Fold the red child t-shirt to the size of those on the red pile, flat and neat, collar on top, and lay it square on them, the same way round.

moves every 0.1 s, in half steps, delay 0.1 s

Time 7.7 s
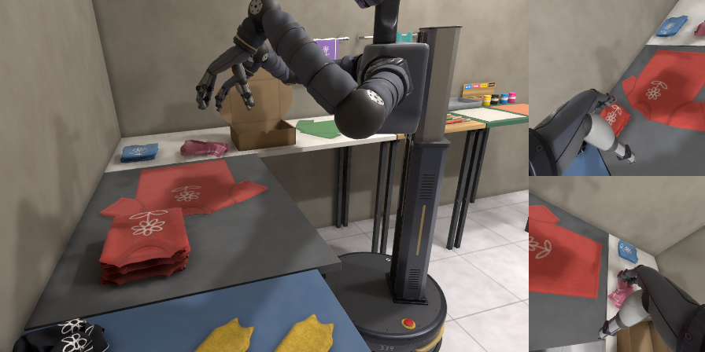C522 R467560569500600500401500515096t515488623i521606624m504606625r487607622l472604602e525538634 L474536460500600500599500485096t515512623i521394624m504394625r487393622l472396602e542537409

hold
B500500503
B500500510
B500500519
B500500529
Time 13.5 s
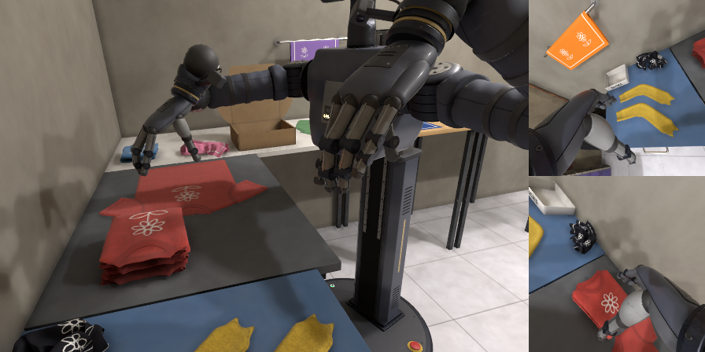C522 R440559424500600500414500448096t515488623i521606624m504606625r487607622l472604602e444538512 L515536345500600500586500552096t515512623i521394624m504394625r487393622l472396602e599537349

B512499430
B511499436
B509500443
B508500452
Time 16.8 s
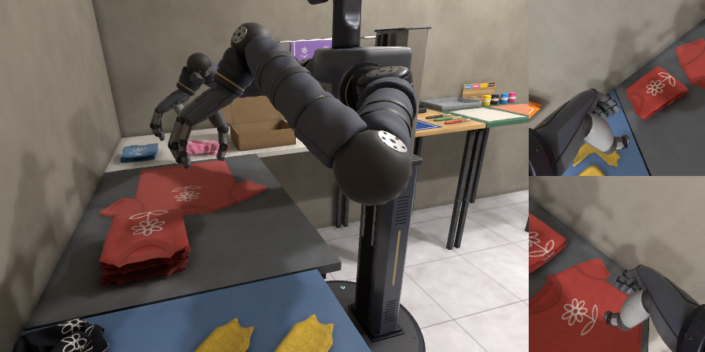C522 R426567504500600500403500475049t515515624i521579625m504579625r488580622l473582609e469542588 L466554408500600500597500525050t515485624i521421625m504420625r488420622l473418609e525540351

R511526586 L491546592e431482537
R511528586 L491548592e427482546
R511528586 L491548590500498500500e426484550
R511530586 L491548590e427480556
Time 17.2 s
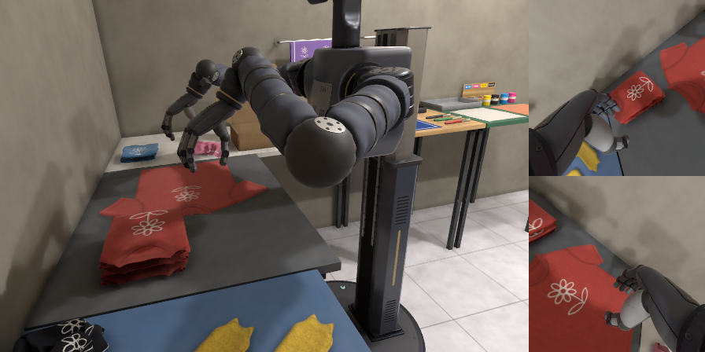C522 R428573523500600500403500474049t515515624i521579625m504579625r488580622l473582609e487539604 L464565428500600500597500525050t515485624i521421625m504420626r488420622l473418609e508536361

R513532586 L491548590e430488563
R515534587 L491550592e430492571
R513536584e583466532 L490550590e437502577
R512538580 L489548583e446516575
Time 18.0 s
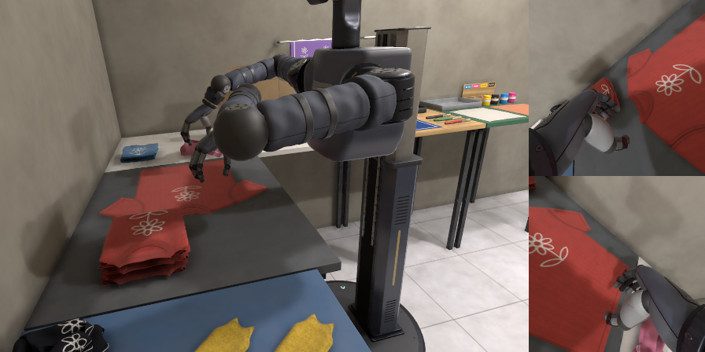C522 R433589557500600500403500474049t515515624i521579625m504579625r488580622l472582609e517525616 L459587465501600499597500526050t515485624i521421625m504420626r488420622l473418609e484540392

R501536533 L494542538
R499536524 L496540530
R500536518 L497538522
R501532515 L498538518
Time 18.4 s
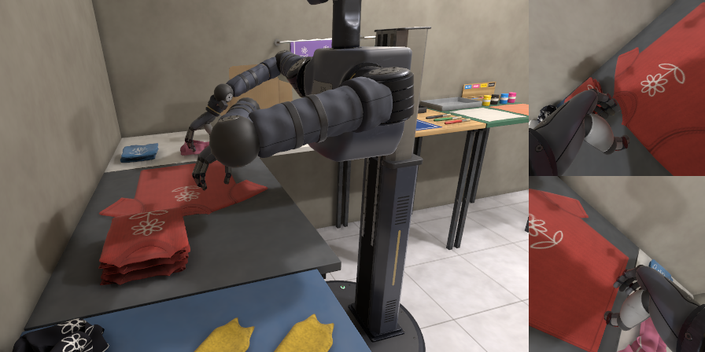C522 R433597564500600500403500474049t515515624i521579625m504579625r488580622l473582609e519524616 L458596473500600500597500526050t515485624i521421625m504420626r488420622l473418609e482546399

R500530510 L497534514
R500528508 L500530510
R501526506 L498526508
R501522504 L498524508
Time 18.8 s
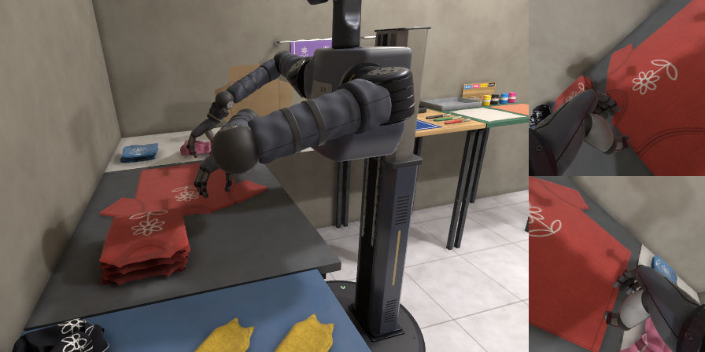C522 R433604567500600500403500474049t515515624i521579625m504579625r488580622l472582609e517525616 L458604476500600500597500526050t515485624i521421625m504420626r488420622l473418609e482550402

R499520504 L499522506
R499516504500498500500 L499518504
R500510502 L500510502
L502504500
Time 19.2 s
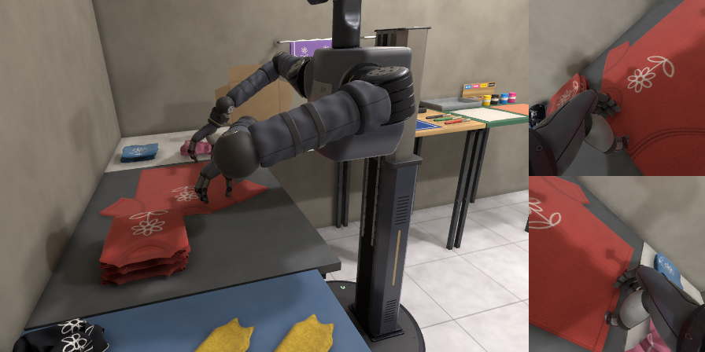C522 R433608568500600500404500474049t515515624i521579625m504579625r488580622l472582609e516525616 L457608478500600500597500526050t515485624i521421625m504420626r488420622l473418609e483552403

hold
hold
hold
R500504498500502502500 L500504500500498502500
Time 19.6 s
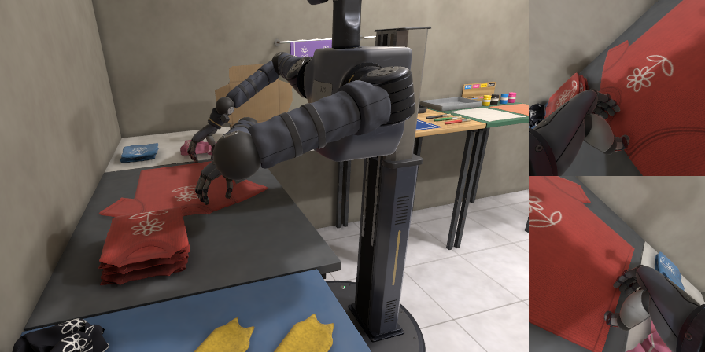C522 R433608568500600500404500474049t515515624i521579625m504579625r488580622l473582609e516525616 L457608478500600500597500526050t515485624i521421625m504420626r488420622l473418609e483552403

R500510498 L498510498
R500514500500500502500 L498512498500500502500
R500514500499500504500 L500512500499500504500
R500512500 L500512500
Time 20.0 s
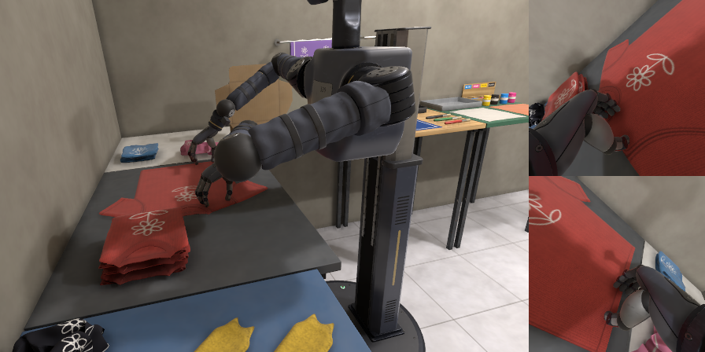C522 R433611568498600499403498474049t515515624i521579625m504579625r488580622l472582609e516526616 L457611478498600499596502526050t515485624i521421625m504420626r488420622l473418609e483554404

R500512500500500502500 L500510500500500502500
R502512500
R502510500
R500508502
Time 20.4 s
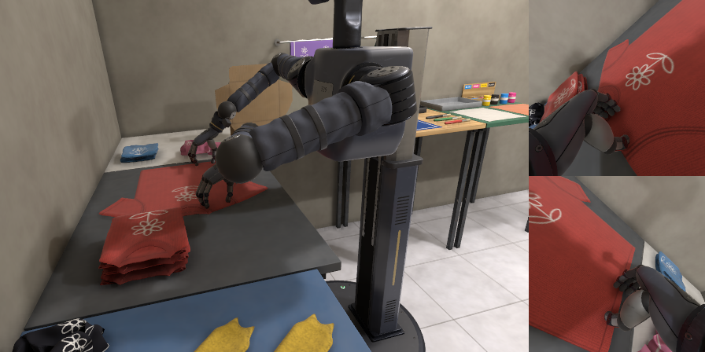C522 R433612567497600499403497474049t514515624i521579625m504579625r488580622l473582609e515526616 L457612478497600499596503526050t515485624i521421625m504421626r488420622l473418609e483554404

Rt501499501 Lt500501501
Rt501499501 L500506500t500501501
R500506502t501499501
hold
Rt502499501 L500506500
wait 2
Lt500502500
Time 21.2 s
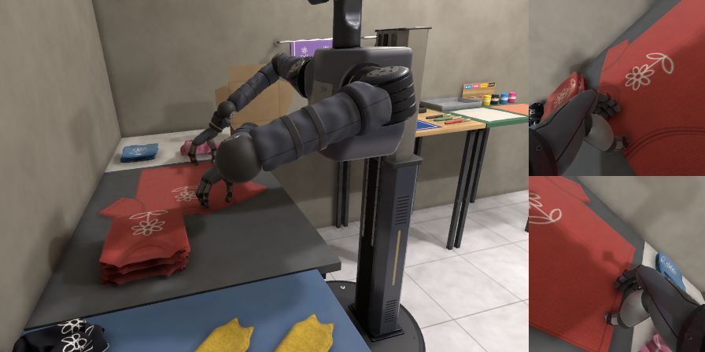C522 R433611567497600499403497474049t515515625i521579625m504579625r488580622l472582609e515526616 L457611478498600500596503526050t515485624i521421625m504421626r488420622l473418609e483554404

R502506502
hold
Rt502498500
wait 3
Rt501505499i500498500m500499500r500494500l500494500 Lt501495499i500502500m500502499r500506500l500506500
Rt501516497i500492499m500496499 Lt501484498i500508500m500505499
Rt502526494i500487498m500493499 Lt502473494i500514498m500508498
R498506502t502524495i500488498m500492499r500497500l500497500 Lt502475494i500514498m500508499r500504500l500503500
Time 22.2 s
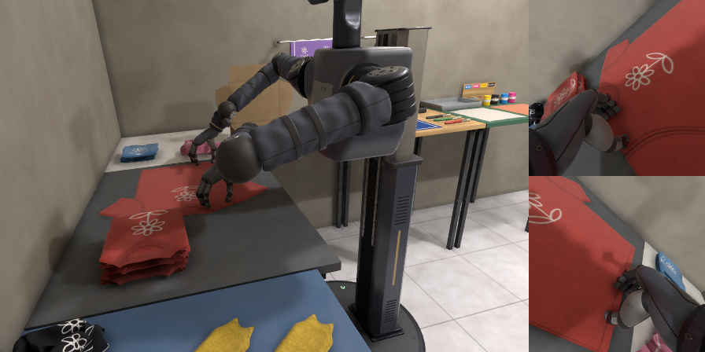C522 R433612568497600499403497474037t516523623i521574625m504577625r488575622l472577609e516526616 L457612478498600499596502526038t515477623i521425625m504424625r488425622l473423609e483555404

Ri500490498m500493499r500495500l500495500 Lt501485496i500510498m500508499r500506500l500506500
R500504500t500502500i500495500m500495500r500493500l500493500 Lt500499501i500504500m500505500r500507500l500507500
R502504500t499495503i500499501r500493500l500493500 L500504500t499506503i500501501m500503501r500507500l500507500
R502504500t498492503m500498501r500495500l500495500 L500504500t499508503i500499501r500505500l500505500
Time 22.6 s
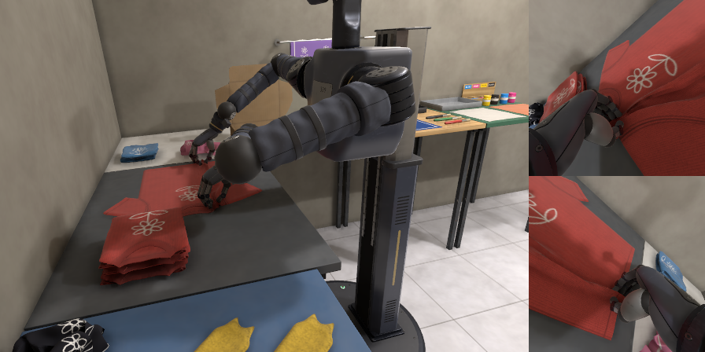C522 R433612567497600499403497474010t517541620i521563623m504569623r488569622l472571609e515526616 L457612478497600499596503526011t517460620i521436624m504433624r488432622l472430609e483555404

R502506500t499493503i500502501m500499501r500496500l500496500 Lt499507503m500501501r500505500l500505500
R500508500t499494502r500497500l500497500 L500506500t499505502
Rt499494502i500502501 Lt499504502
Rt499494502m500500501r500498500l500498500 Li500499501r500501500l500501500
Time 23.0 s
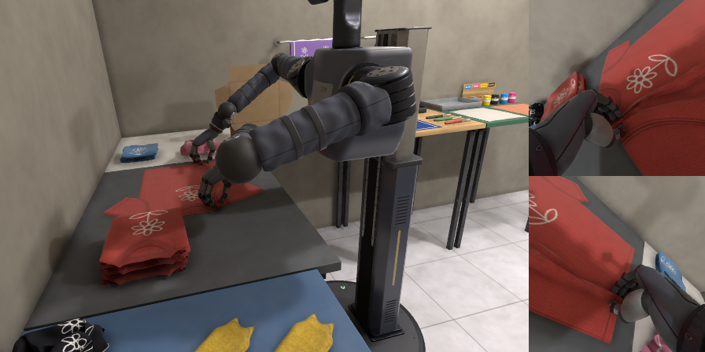C522 R433612567496600499403496474015t516535622i521564624m504567624r488563622l472565609e515526615 L457612478497600499596503526016t515466623i521435625m504434625r488438622l472436609e483555404

R502508502t499493502i500502501r499500500l501500500 Lt500505501i500498501
Rt499490502i500504501m500502501r500504500l500504500 Lt500508501i500496501m500497501r500496500l500496501
R502508502t499487502i500507501m500505501r500509500l500509500 Lt500511502i500493501m500495501r500491500l500491501
Rt499487502i500507501r500509500l500509500 L500506500t500511502i500493501m500494501r500490500l500490500
R500508502t500487501i500506500m500505500 Lt500511501i500493500m500494500
Rt500487501i500505500m500504500r500503500l500503500 L500506500t500511501i500495500
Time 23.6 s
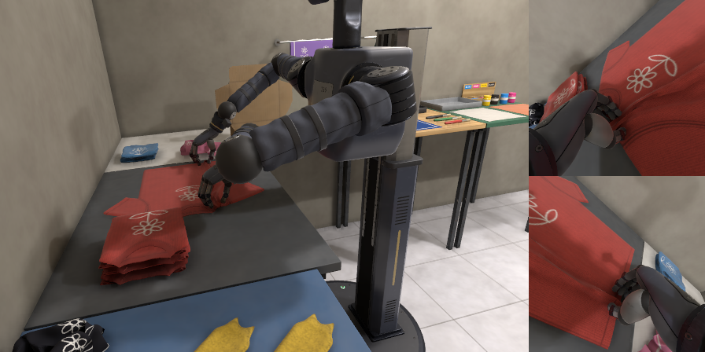C522 R433612567496600499403496474027t515529623i521571625m504571625r487571622l472573609e515526616 L457612478497600499596503526028t515472624i521430625m504429625r488429622l472427609e483555404

R502508502t500488501 Lt500511501m500497500
R502506502t500489501i500501500 Lt500509501i500498500m500499500
Rt500502501i500497500m500499500r500496500l500496500 Lt501497500i500501500r500504500l500504500
Rt502521496i500489498m500494499 Lt502482496i500509498m500505499
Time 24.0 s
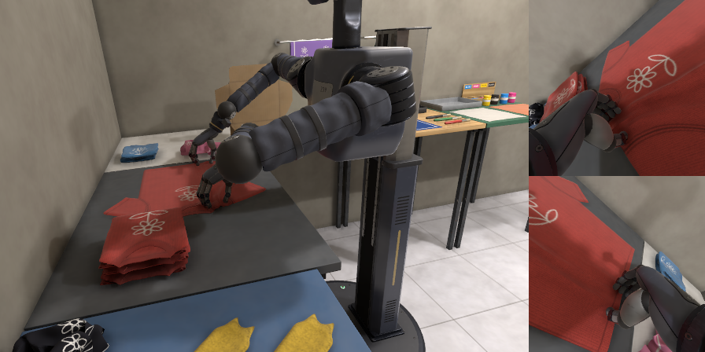C522 R433612567497600499403497474039t515520624i521574625m504574625r487573622l472575609e515526616 L457612478497600499596503526038t514479624i521426625m504426625r488427622l472425609e483555404

Rt504537488i500481495m500490497r500496500 L500506498t504467490i500517496m500509498
Rt504539484i499480494m500489497r500497500l500497500 Lt505462484i499520494m500511497
Rt503524489i499486496m500491498r500496500l500495500 Lt503473487i499516495m500509497r500503500l500503500
Rt501510496i500491498m500495500r500495500l500495500 L500502500t501488495i500510498m500506499r500505500l500505500
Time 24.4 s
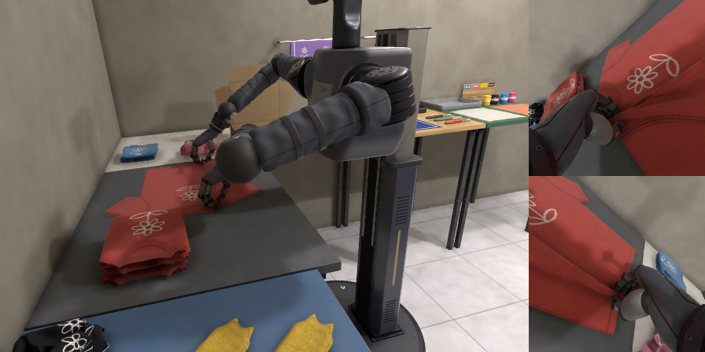C522 R433612568497600499403497474000t517547617i520561623m504563622r487568622l472570609e515526616 L457612478497600499596503526001t517453617i520438623m504435623r488431622l472429609e483555404

R500502500t500503500i500493499m500498501r500495500l500495500 L500504500t500495499i500507499m500503500r500505500l500505500
R500504500t499498502i500495500m500499501r500495500l500495500 Lt499501502i500504500m500501501r500504500l500505500
Rt499495503i500497500m500500501r500496500 L500506500t499504502i500503500r500504500
Rt499494503i500498500r500496500l500497500 Lt499506503i500501500m500500501l501503500
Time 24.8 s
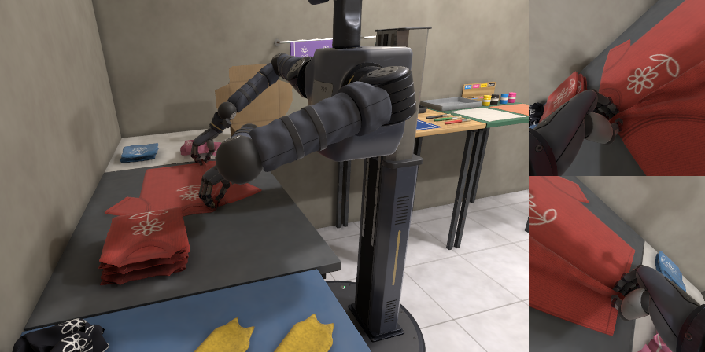C522 R433612568497600499403496474001t517545620i520561624m504562624r487562622l472563609e515526616 L457612478497600499596503526002t517454620i521438624m504437623r488437622l472435609e483555404

R500506500t499494502i501500500r500498500 Lt499506502
Rt499492502i500502501m500502501r500502500l500502500 Lt499509503i500498501m500499501r500498500l500498500
Rt499488503i500505502m500504502r500506500l500506500 Lt499512503i500496502m500498502r500496500l500495500
Rt499488503i500506502r500507500l501506500 Lt499512503i500496502m500497502r500495500l500495500
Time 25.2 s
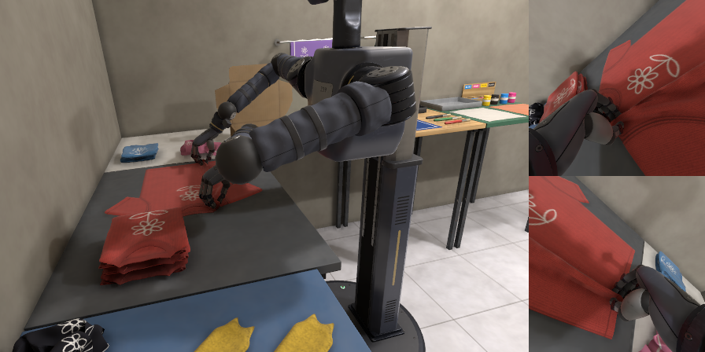C522 R433612568496600499403496474007t516539622i521560624m504562624r487560622l472563609e515526616 L457612478497600499596503526008t516461622i521439624m504437624r488438622l472436609e483555404

Rt499488502i500506501m500504501 Lt499512502i501495501
R500506502t500489502i500505500m500504501 L498508500t500511502m500497501
Rt500490502i501504500l500501500 L498506500t500511502i501496501
Rt500491502 Lt500510502i500497501
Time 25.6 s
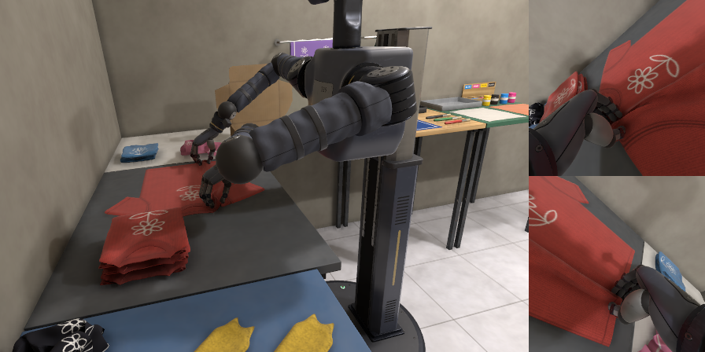C522 R433612567497600499403496474020t515530624i521566625m504566625r487566622l473568609e515526616 L457612478497600499596503526019t515469623i521435625m504435625r488434622l473432609e483555404

Rt500502500i500498500m500499500r500494500l500495500 Lt501499500i500501500m500501500r500506500l500505500
Rt502516495i499490497m500495498 Lt502486497i499508498m500505499
Rt503529489i499484495m500492497 L500506500t503475492i499513496m500507498
Rt504530487i499484495m500492497 Lt503474490i499513495m500507497l500502500
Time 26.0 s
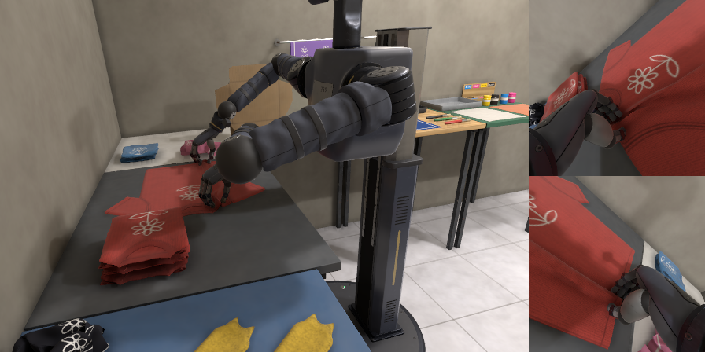C522 R433612568497600499403497474010t516538622i521561624m504563624r487561622l473563609e515526616 L457612478497600499596503526012t516464623i521438625m504437625r488439622l473436609e483555404

R498502500t503525487i500486495m500493498l500499500 L500504500t503476488i500514495m500508497r500502500l500503500
R500502500t504525486i499484494m500493498r500499500l500498500 L502504500t502480490i500512496
Rt503523487i499484494r500498500l500497500 L500504500t502482491m500506498
R500504500t502519491i499486496m500494499r500497500l500497500 L500506500t501484493i499511497m500505499r500502500l500502500
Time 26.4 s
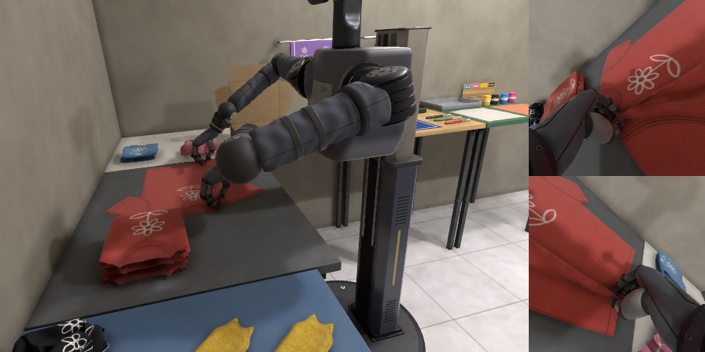C522 R433612568497600499403497474000t516545620i520560624m504559623r487560622l473562609e515526616 L457612478497600499596503526001t517456621i521441624m504440624r488441622l472439609e483555404

R500506500t502513495i500489497m500496500r500497500 Lt501489496i499509498
Rt501508498i501491498m501497500r500497500l500498500 Lt500493498i499506499m500503500r500502500l500502500
Rt501510496i500490497m501496499r500497500l500498500 L500508500t501487495i499510497m501505499r500502500l500502500
Rt501509497i500491498l500498500 Lt501487495r500502500l500502500
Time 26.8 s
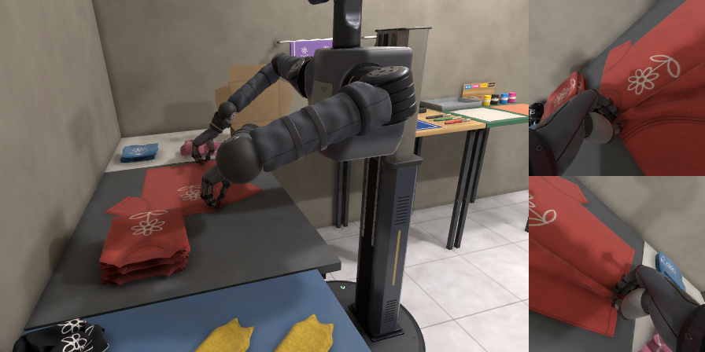C522 R433612568496600499403496474000t516544621i521559625m504559624r487556622l473559609e515526616 L457612478497600499596503526001t516457622i521441625m504441624r488443622l472441609e483555404

Rt502518492i500486495m500494498 Lt502478489i500515494m501508497
Rt503526486i500482493m500492497 Lt503472484i499519492m500510496
Rt504530482i499479491m500490496r500499500l500499500 L498506500t504470482i499520491r500501500
Rt504531481i498478490 Lt504469481m500511495
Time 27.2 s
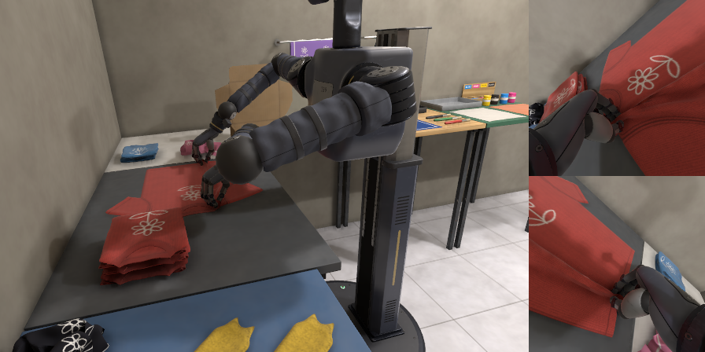C522 R433612568496600499403496474000t517544622i521559625m504558624r487555622l472557609e515526616 L457612478497600499596503526000t516456621i519441624m504442624r488444622l472443609e483555404

Rt504532481m501489495l500499500 Li501521491l500501500
R500506502i500477490r500499500l500499500 L500508498t505469481r500501500
Rl500499500 Li500522491
Rr500499500l500499500 Lm501511495r500502499l500501500
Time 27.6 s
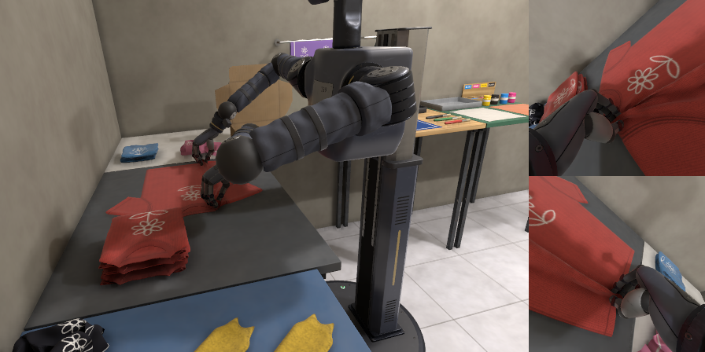C522 R433612567496600499403496474000t516545622i516560625m505557624r487553622l472556609e515526616 L457612478497600499596503526000t517456621i521441625m504442624r488445622l472444609e483555404

Ri503476490 L498506500
Lt504468481
R500508502
Rt502532480r500499500l500499500
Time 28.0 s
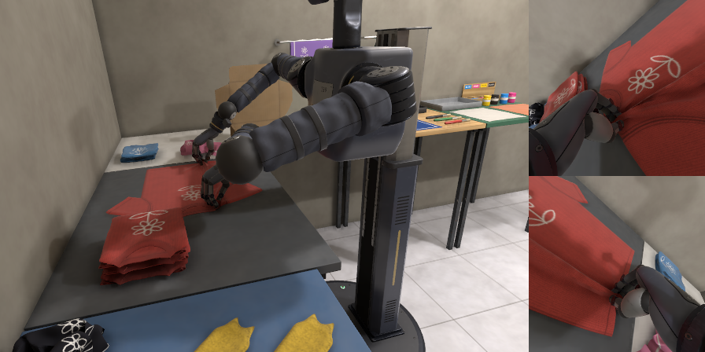C522 R433612568496600499403496474000t520545622i522560626m505555624r487553622l472555609e516526616 L457612477497600499596503526000t517456622i521441625m504442624r487446621l472445609e483555404

Rm500491496 Lm501512495
Ri497475489
Li498523490
Lr500501500
R500506498 L500504500
R500500498m500493497r500499500l500499500 L500498502i495522490m499512495l500501500
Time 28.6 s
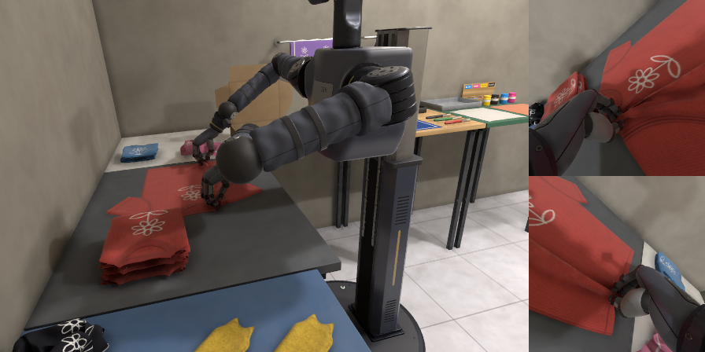C522 R433612568496600499403496474000t520545622i523560626m505553623r487552622l472554609e516526616 L457612477497600499596503526000t519457622i525442625m505442625r487447621l472445609e483555404

R500494500t501532480 L498492502t502467480
R500486500m500493497 L498484500
R500476500t501532480i496474489 L500476498i499523490
R500468498m501493497 L502468498
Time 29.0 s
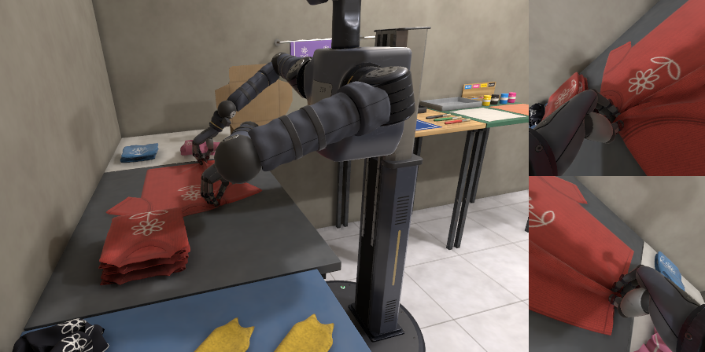C522 R433610568497600499403497474000t520546621i523560626m504551623r487551622l472553609e517525616 L457609478497600499596503526000t516456622i519441625m503443625r487447621l472446609e483554404

R500460498t501532480r500499500 L500462500
R500456500500500498500i496473488l500499500 L500456500500500498500t505467480r500501500
R500450500m500493496 L500448500e494472499
R500444500500500498500 L500444500e492464498
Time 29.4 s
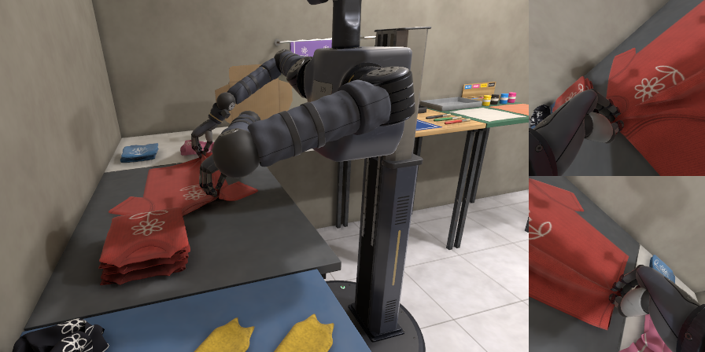C522 R433601568498600499403498474000t520547621i523561627m505551623r487550622l472553609e520522616 L457600478498600500596502526000t516456622i520441625m503443625r487447621l472446609e482549403

R500438500 L500440500500500498500e492454500
R500436500500500498500 L500436500e490430498
R500436502 L500436500e492416500
R500438500500498498500e507494497 L502438500500500498500e496424497
